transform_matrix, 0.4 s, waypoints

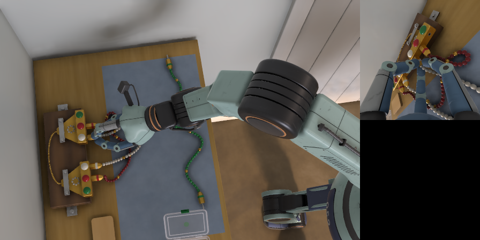R 576 -243 36, 86 3 -51, -51 -1 -86, 4, tips 0 -10 143, 8 7 147, -6 7 147. Base. Camera 430 125 1299, -4 -29 -96, -99 10 1
matrix: 0.034 -0.505 0.862 0.576 -0.999 -0.010 0.033 -0.243 -0.008 -0.863 -0.506 0.036; gripper: 0.004; thumb: 0.000 -0.010 0.143; index: 0.008 0.007 0.147; middle: -0.006 0.007 0.147
base: 0.000 0.000 0.000

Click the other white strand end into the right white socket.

matrix: 0.039 -0.499 0.866 0.595 -0.999 -0.014 0.037 -0.243 -0.007 -0.866 -0.499 0.037; gripper: 0.053; thumb: 0.000 0.021 0.119; index: -0.034 -0.019 0.095; middle: 0.037 -0.021 0.094
